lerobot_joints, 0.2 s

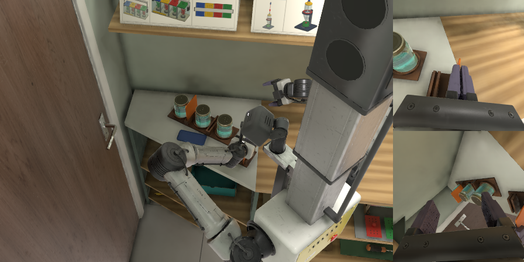R joints 134 77 -121 131 -110 55 156, 487 -328 222, 75 18 -64, -67 15 -73, 78. L joints 116 8 -122 122 6 -28 -67, 407 -148 125, 29 -82 -48, -94 -34 0, 2. Torso joints 235. Base. Camera -292 626 1540, 49 -36 -79, -62 -79 -3
{"right_j1.pos": 133.9, "right_j2.pos": 76.9, "right_j3.pos": -121.2, "right_j4.pos": 130.5, "right_j5.pos": -110.4, "right_j6.pos": 55.4, "right_j7.pos": 156.0, "right_grip.pos": 83, "left_j1.pos": 116.5, "left_j2.pos": 8.4, "left_j3.pos": -121.8, "left_j4.pos": 121.6, "left_j5.pos": 5.5, "left_j6.pos": -27.6, "left_j7.pos": -67.1, "left_grip.pos": 2, "t1.pos": 234.6, "forward.pos": 0.0, "left.pos": 0.0, "turn_left.pos": 0.0}

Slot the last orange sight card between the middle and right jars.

{"right_j1.pos": 133.9, "right_j2.pos": 76.9, "right_j3.pos": -121.2, "right_j4.pos": 130.5, "right_j5.pos": -110.4, "right_j6.pos": 55.5, "right_j7.pos": 156.0, "right_grip.pos": 83, "left_j1.pos": 117.1, "left_j2.pos": 8.4, "left_j3.pos": -121.7, "left_j4.pos": 121.9, "left_j5.pos": 6.0, "left_j6.pos": -27.4, "left_j7.pos": -66.9, "left_grip.pos": 0, "t1.pos": 234.5, "forward.pos": 0.0, "left.pos": 0.0, "turn_left.pos": 0.0}
